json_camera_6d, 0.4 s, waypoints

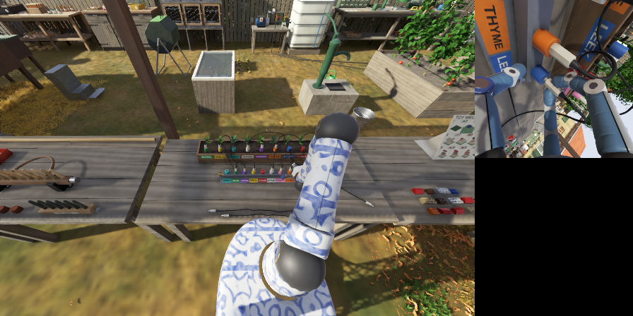R 361 62 912, 32 -19 93, 25 -93 -28, 34, tips 0 -52 147, 12 -1 142, -11 -1 141. Base. Head 0 51. Camera 825, 0 -63 -78
{"arm": {"position": [0.361, 0.062, 0.912], "rotation": [-0.915, -0.318, 0.249, 0.246, -0.928, -0.280], "gripper": 0.034, "thumb": [0.000, -0.052, 0.147], "index": [0.012, -0.001, 0.142], "middle": [-0.011, -0.001, 0.141]}, "base": [0.000, 0.000, 0.000], "head": [-0.005, 0.893]}

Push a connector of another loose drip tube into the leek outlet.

{"arm": {"position": [0.361, 0.063, 0.912], "rotation": [-0.884, -0.381, 0.270, 0.367, -0.924, -0.106], "gripper": 0.034, "thumb": [0.000, -0.035, 0.147], "index": [0.016, 0.009, 0.147], "middle": [-0.016, 0.010, 0.147]}, "base": [0.000, 0.000, 0.000], "head": [-0.004, 0.893]}
